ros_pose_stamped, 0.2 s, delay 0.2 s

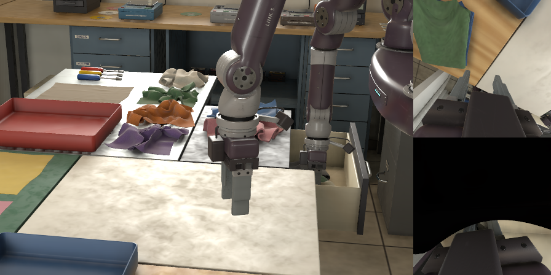R 227 -369 690, 0 23 -97, 0 -97 -23, 25. L 406 302 973, 0 0 -100, 34 -94 0, 54. Base. Camera 343 1312 1456, 10 -93 -34, -99 -12 2
right_pose: {position: {x: 0.2269, y: -0.3690, z: 0.6901}, orientation: {x: -0.993, y: -0.001, z: 0.001, w: 0.116}}
right_gripper: {position: 0.0247}
left_pose: {position: {x: 0.4058, y: 0.3023, z: 0.9734}, orientation: {x: -0.985, y: -0.174, z: 0.001, w: 0.000}}
left_gripper: {position: 0.0545}
base: {forward: 0.0000, left: 0.0000, turn_left: 0.000}

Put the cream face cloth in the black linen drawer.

right_pose: {position: {x: 0.2291, y: -0.3740, z: 0.6747}, orientation: {x: -0.993, y: -0.001, z: 0.001, w: 0.117}}
right_gripper: {position: 0.0224}
left_pose: {position: {x: 0.4059, y: 0.3022, z: 0.9734}, orientation: {x: -0.985, y: -0.174, z: 0.001, w: 0.000}}
base: {forward: 0.0000, left: -0.0001, turn_left: 0.000}
